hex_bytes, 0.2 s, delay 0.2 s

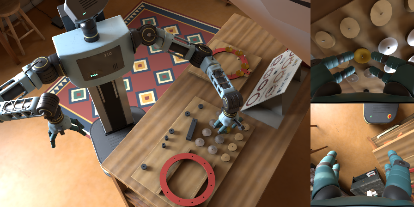R -439 1033 597, 0 100 0, 92 0 39, 112, tips 19 -66 131, 19 66 131, -19 66 131, -19 -66 131. L 249 1216 712, 1 100 0, -86 1 -51, 31, tips 19 24 109, 19 -23 109, -19 -23 109, -19 23 109. Base. Camera 1248, -6 81 58, 100 7 0

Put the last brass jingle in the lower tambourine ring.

800800800800800800000800800800800800800800800800800800800803803855800800800BA2800800800800800800800800800800800800800800800
